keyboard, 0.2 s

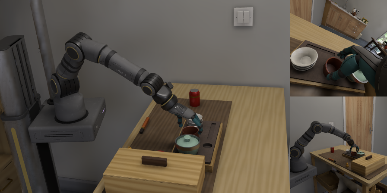R 107 679 1162, 17 96 23, 81 0 -59, 68, tips 13 0 105, 18 79 106, 3 81 105. Base. Camera 767, -4 42 91, 100 8 0

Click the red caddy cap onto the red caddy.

> a10 r14 s5 k2 e6 j2 x11 thumb 0 5 0 index 0 -3 0 middle 0 -1 0
